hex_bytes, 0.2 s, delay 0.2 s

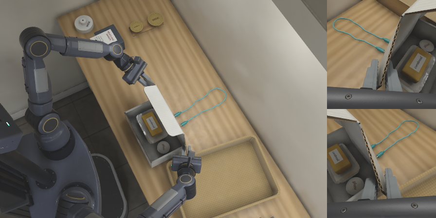R 127 1392 369, 7 61 79, 100 0 -9, 12. L -25 1392 655, 69 61 -38, -48 0 -88, 11. Base. Camera 1571, 2 93 36, 100 -2 0

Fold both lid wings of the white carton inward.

8037AC81268E7FF922E6680285680598F7EF6E1E72800800800
